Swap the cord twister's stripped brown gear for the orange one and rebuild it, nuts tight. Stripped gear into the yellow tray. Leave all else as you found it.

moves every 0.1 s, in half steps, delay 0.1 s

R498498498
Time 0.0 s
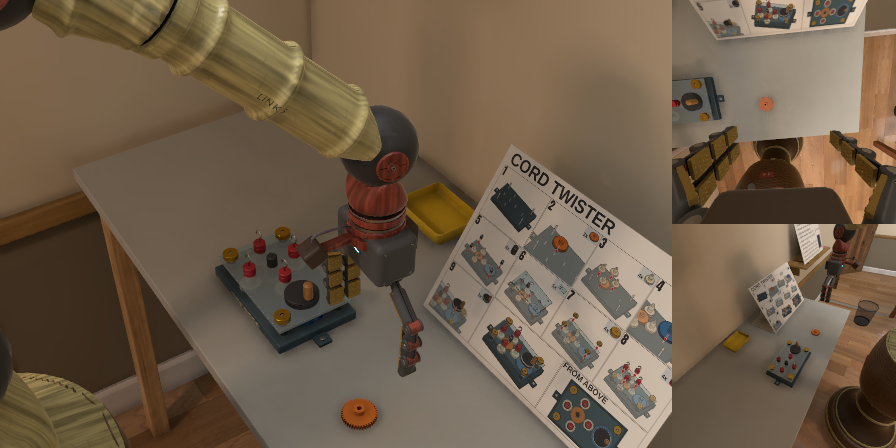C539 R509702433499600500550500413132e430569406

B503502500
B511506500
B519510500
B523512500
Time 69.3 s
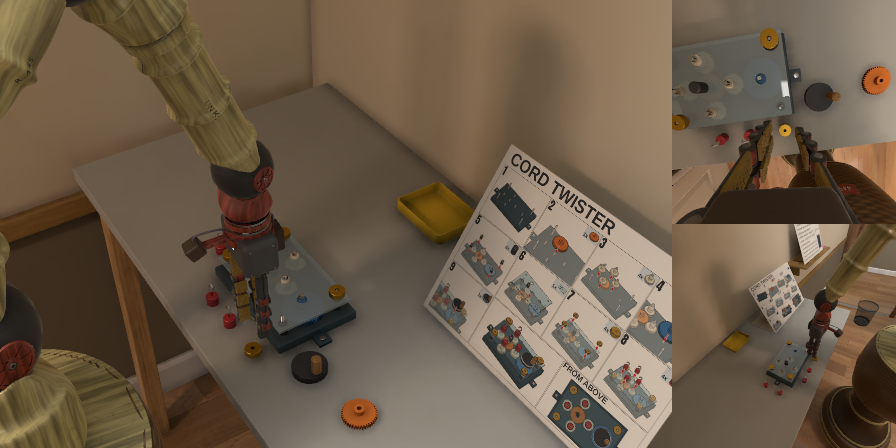C539 R469741481500600500542500409036e435581441

R536488523500538500500
R535490521500538500500
R535490521500538500500
R537490519500538500500
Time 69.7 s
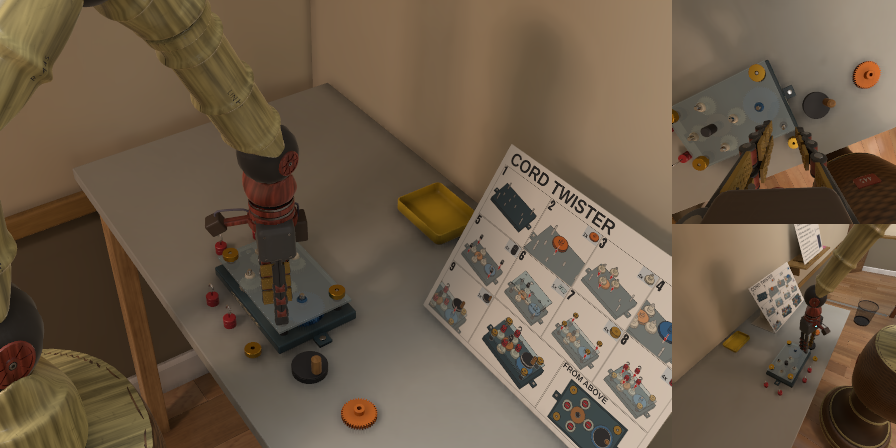C539 R477739486500600500515500401036e438582443

R537490521502536500500
R535490521502536500500
R535490521502538500500
R535490521500538500500
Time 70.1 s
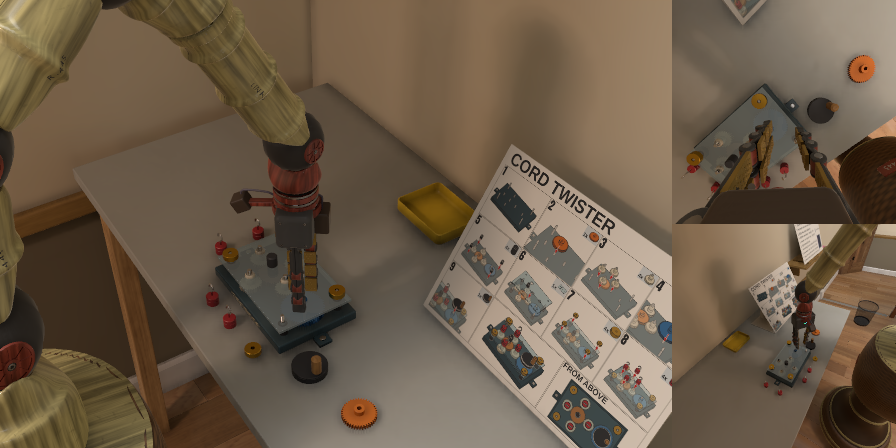C539 R485738491500600500487500401036e442584445

R537490521500536500500
R537494521500536500500
R535496519502536498500
R527504516502530498500
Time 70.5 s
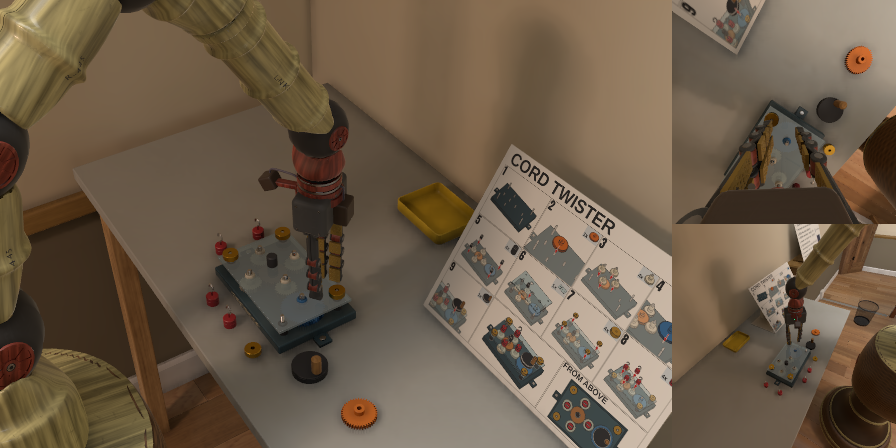C539 R493737496499600500460500408036e446586448

R518512510500520500500
R508520503500510500500
R502524500
R500522498
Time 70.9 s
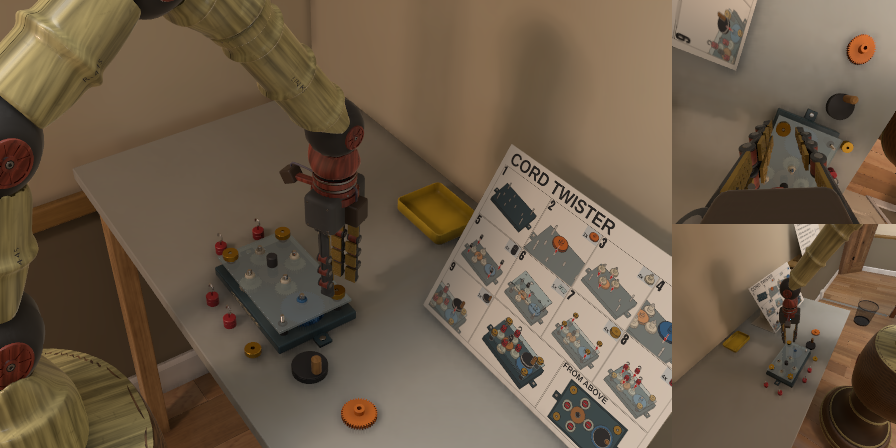C539 R497740499500600500446500416036e450589451

R500516498
R500508498
hold
hold
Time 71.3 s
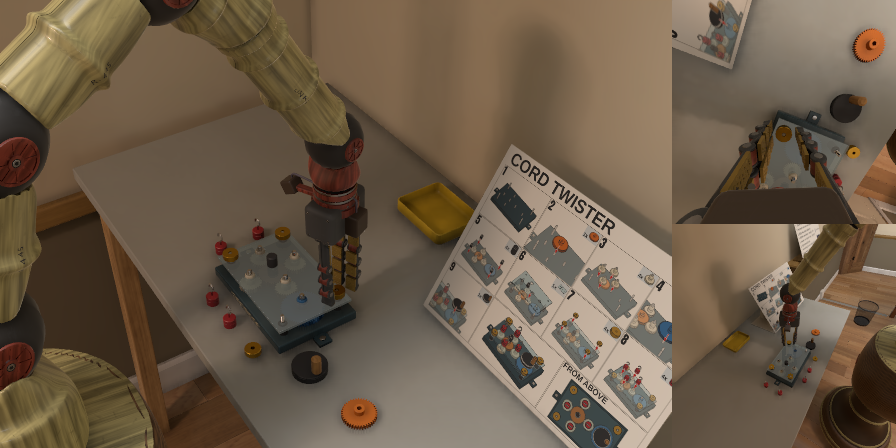C539 R497744499500600500446500416036e452592452

R498496498500500500464
hold
R500496498
hold
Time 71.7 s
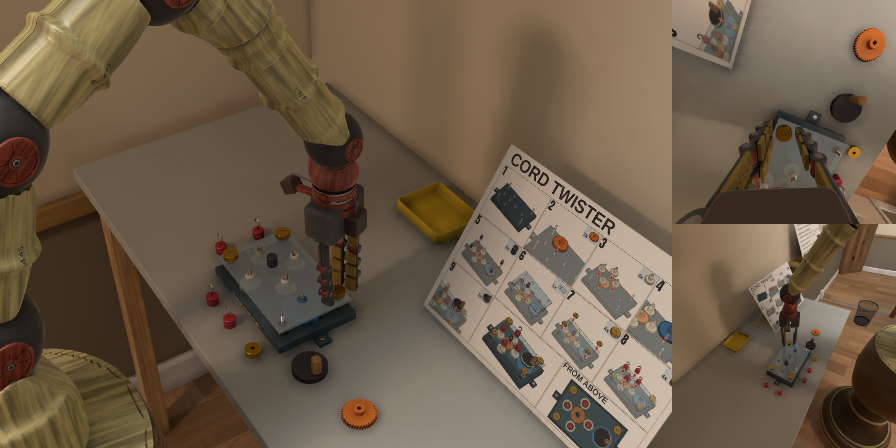C539 R497744499500600500446500416036e452592453

hold
hold
hold
hold
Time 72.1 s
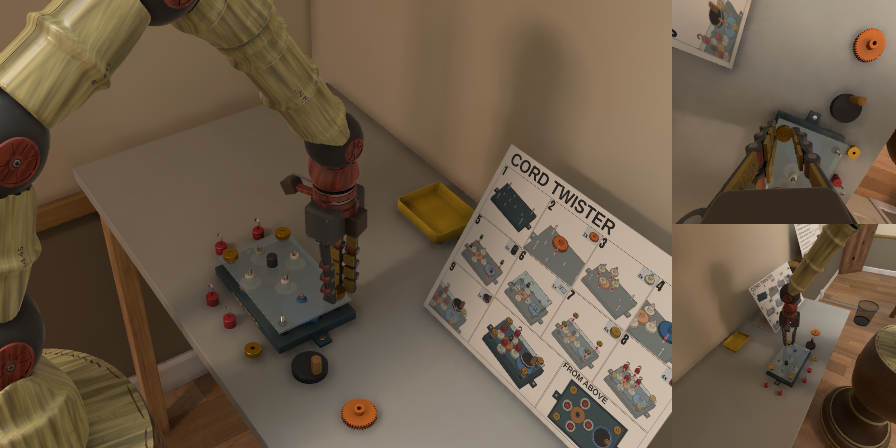C539 R497744499500600500446500416024e452592453

hold
hold
R500496498502470500500
R500496498500438500500
R500496498500412498500
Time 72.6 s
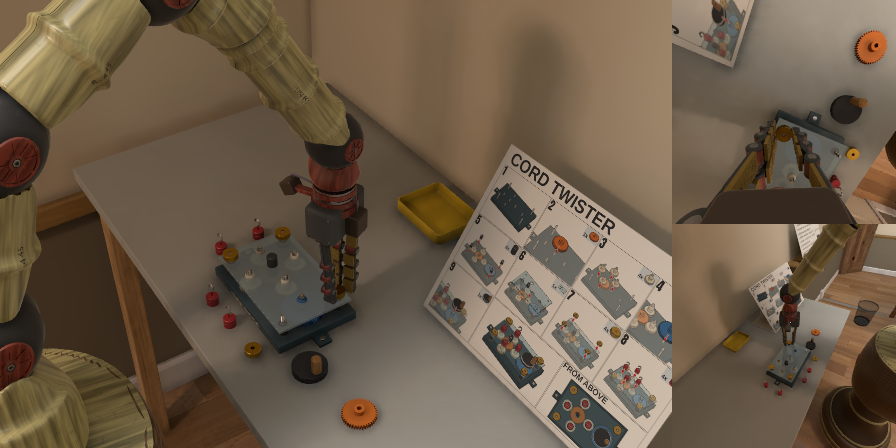C539 R497744499500600500453500412024e452592452

R500496498500398498500
R500496498500390498500
R500496498500388500500
R500496498500388500500
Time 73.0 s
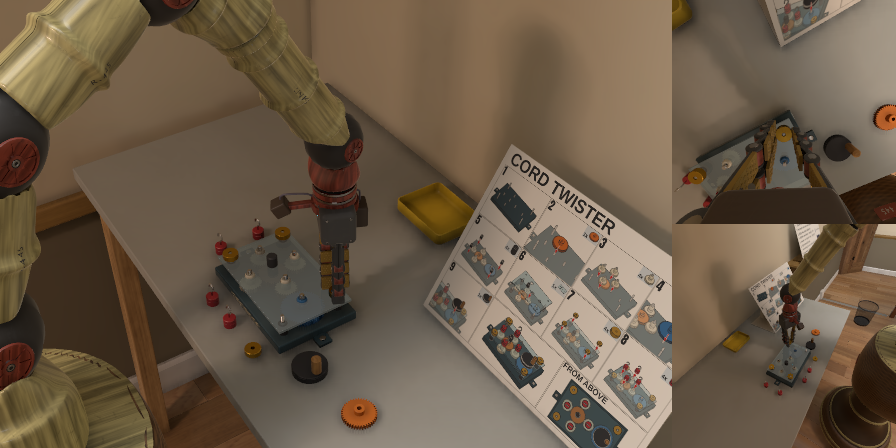C539 R497744499500600500523500403024e452592452

R500496498500388498500
R500496498500388498500
R498496498500388498500
R498496498500390498500
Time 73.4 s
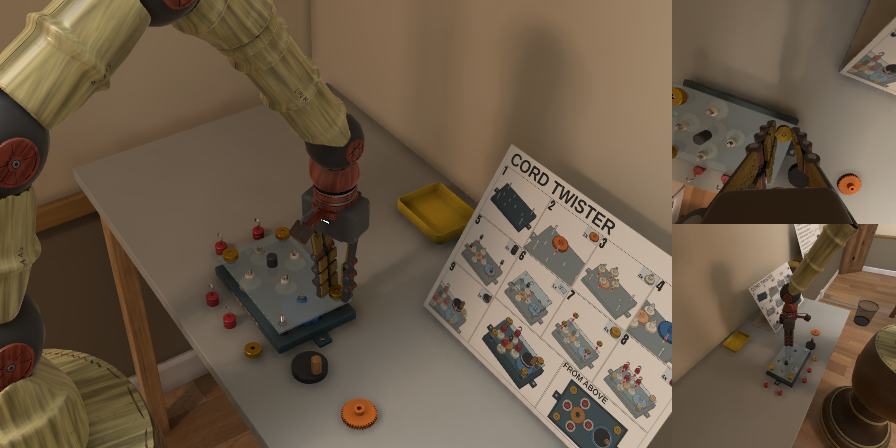C539 R497744499500600500588501452024e452592452

R498496498500388498500
R498496498500388498500
R498496498500388498500
R498496498500388498500
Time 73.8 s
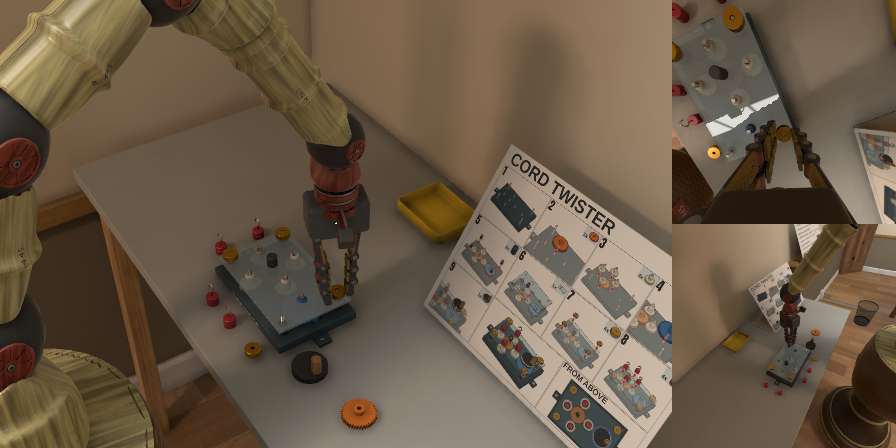C539 R498744499499600500595501532024e452592452

R498496498500388498500
R498496498500388498500
R497496496502388498500
R497496496502390498500
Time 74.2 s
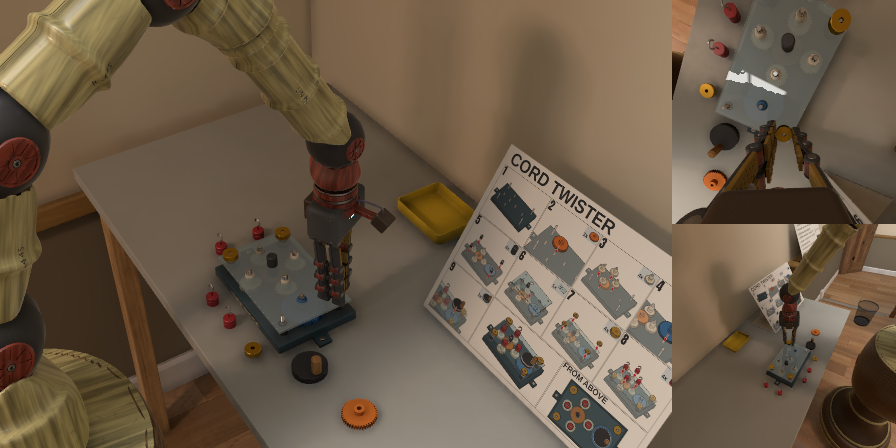C539 R498744499500600500540501591024e452592453

R497496496500392498500
R497496496500404500500
R497496496500424500510
R497496496500460500508
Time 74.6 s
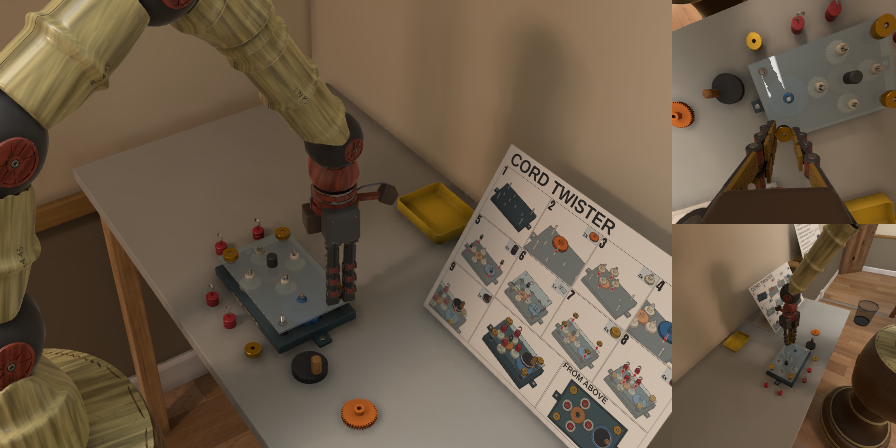C539 R497744499500600500464500593024e451592452

R497496496500496500500
R497496496500532500500
R497496496500560500500
R500496498500584502500
